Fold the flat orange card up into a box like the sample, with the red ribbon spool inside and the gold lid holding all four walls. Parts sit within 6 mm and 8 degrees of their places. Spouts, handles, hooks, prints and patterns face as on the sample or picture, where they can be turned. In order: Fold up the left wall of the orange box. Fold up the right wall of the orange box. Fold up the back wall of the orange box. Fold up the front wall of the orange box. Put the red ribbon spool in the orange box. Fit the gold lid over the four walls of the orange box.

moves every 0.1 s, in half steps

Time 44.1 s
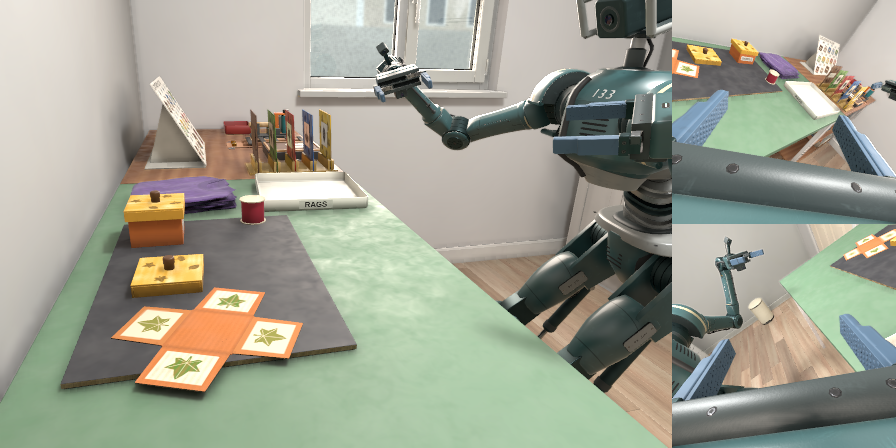C520 R541524557510521403405530497110e593559626 L576523413415514551547475585110e656578407

R500500500500500500460 L500500500500500500460
R496502499502500501460 L494502507498500499460
R492504498504502501460 L486506519497502497460
R483510493506504502460 L470514539493502494460
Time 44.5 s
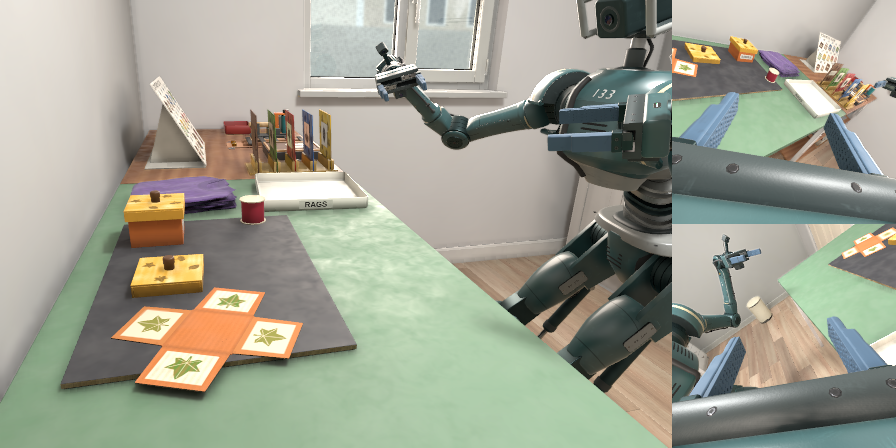C520 R540524557509522403404529498082e593558625 L574524415416516551547476585086e656578407

R472516490510508501460 L456520558490502491460
R461522485514510502460 L444526573487504488460
R453526483518512503460 L441528577485504487463
R449530481520514504460 L440528581485504487500
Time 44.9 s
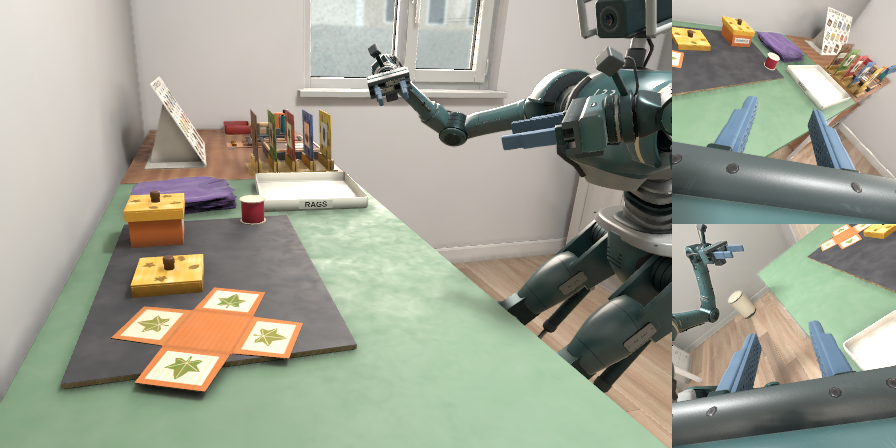C520 R531529554501533406404528508047e590555623 L562529431419528551547480586050e654573404

R447530481522516504460 L440528581485504487500
R447530483521516506460 L440528581485504487500e460442474
R447528483519514505467 L440528579485504487500e442448484
R449530483520514504500 L438528578485504487500e423462499
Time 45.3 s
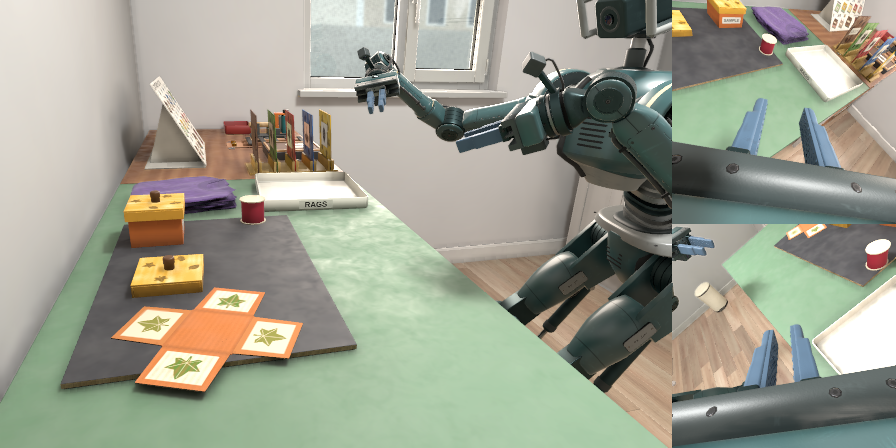C520 R520535550491546412405522522011e586551619 L549535447424542549548485586035e646562399

R447530483520514504500 L438528578485504487500e408480518
R447528483520514504500 L438526580487504488500
R447528483520514504500 L437526582485504487500
R449528483520514504500 L437526582485504487500
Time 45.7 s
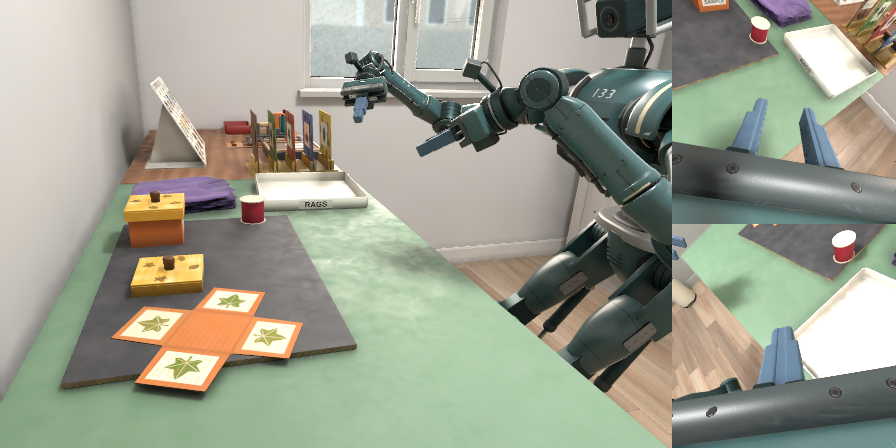C520 R509541547481558421407516534000e582546614 L536541464430554547550490586035e626559405

R449528483520514504500 L439526583485506487500
R449528483521514506500 L440526581485506487500
R449528483521514506500 L440526579485504487500
R448528485520514504500 L440526579485504487500
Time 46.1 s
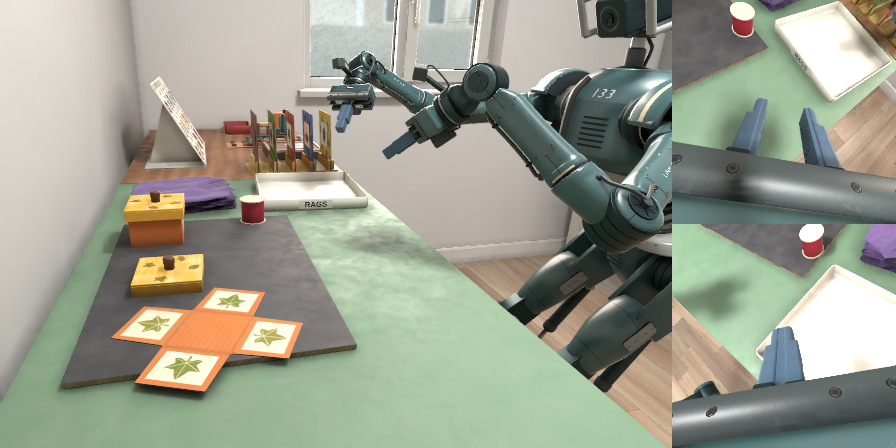C520 R499547543472568433411507544000e578541607 L523547481437565543552494585035e607557418

R448528485520516504500 L440526579484504489500
R452526486517514505500 L441524577484504489500
R460522489515512504500 L441524575487504488500
R469516491512508501500 L452520561488502490500
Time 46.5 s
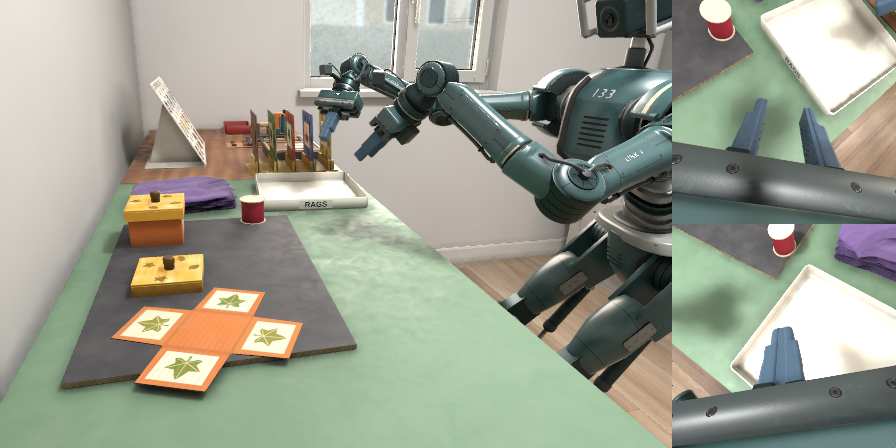C520 R489553541465575444415500553000e575537598 L511552496445574537554498584035e593551434

R479510492510506503500 L467514545491502493500
R489504495 L481506524
R496502499502502501500 L493502510498500499500
hold
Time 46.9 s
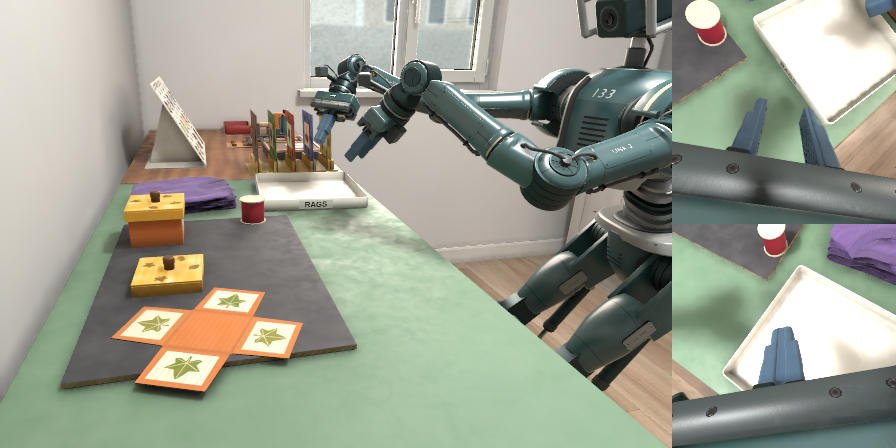C520 R487553540463577447416497554000e574535594 L508553501446577535555500584035e589548441

hold
hold
B502501502
B509505506
B518510512
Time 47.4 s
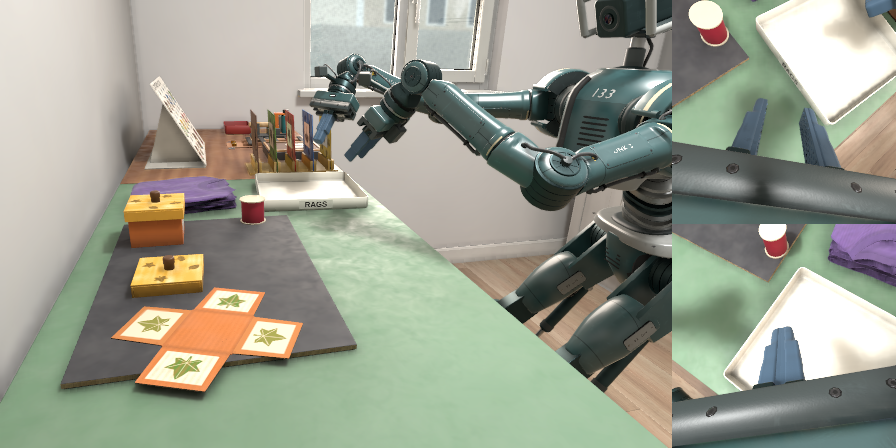C520 R486553538463576447416497554000e572535593 L507553499446577534554501584035e588548440

B527515518
B535520525
B541524530
B548528534
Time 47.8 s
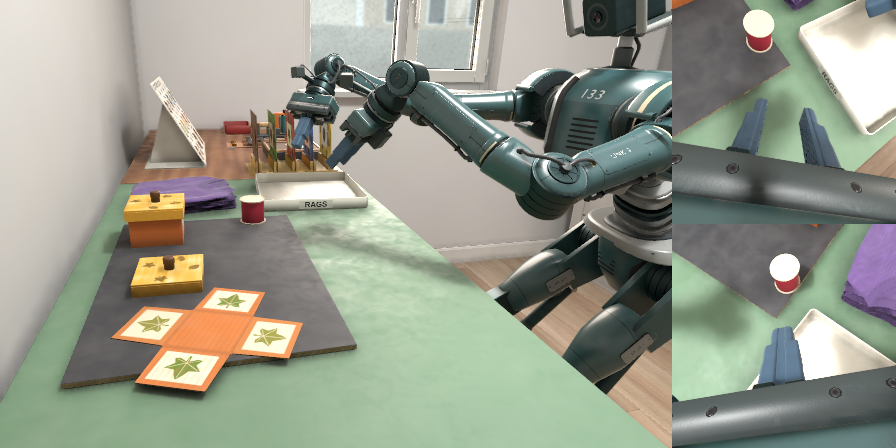C520 R473553517467577445412497548000e555535577 L496553479443577531548500588035e582548426

B553531538
B557534541
R500500500 B560536543
B561536543
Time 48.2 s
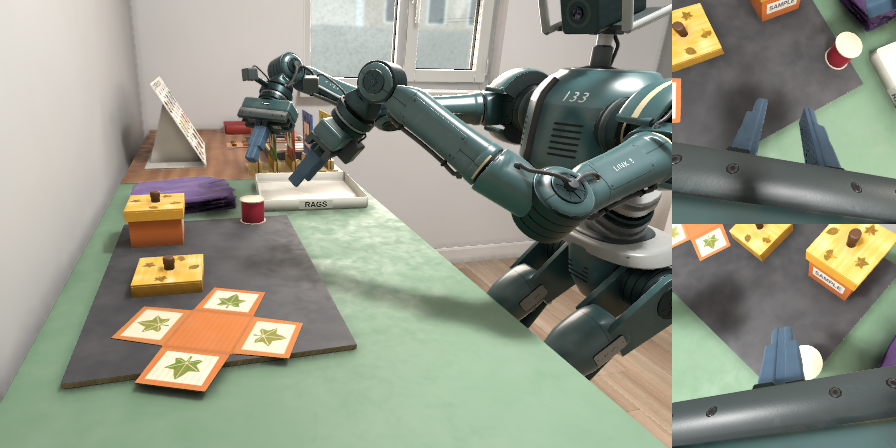C520 R453553478474577441407497537000e528535547 L481553443440577524538500593035e572548400

B560536543
B560536543
B557534541
L500500500 B554531539
